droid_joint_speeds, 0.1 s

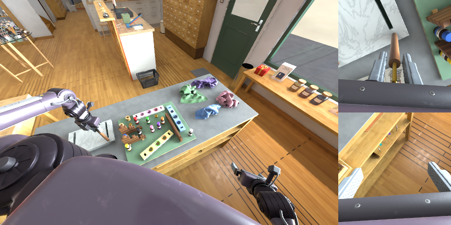R joints -45 19 8 136 -14 -50 29, 370 -259 193, 64 0 -77, 1 -100 0, 110. L joints 93 110 -116 100 -67 -5 98, 244 569 176, 1 0 -100, 32 -95 0, 26. Torso joints 885. Base. Camera 120 33 789, 56 25 -79, 41 -91 0

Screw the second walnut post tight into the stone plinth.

[0.00, 0.00, -0.03, -0.04, 0.05, 0.03, -0.04, 0.00, 0.48, 0.07, -0.31, -0.04, -0.14, -0.15, 1.96, 0.76, 0.014, 0.000, 0.000, 0.00]
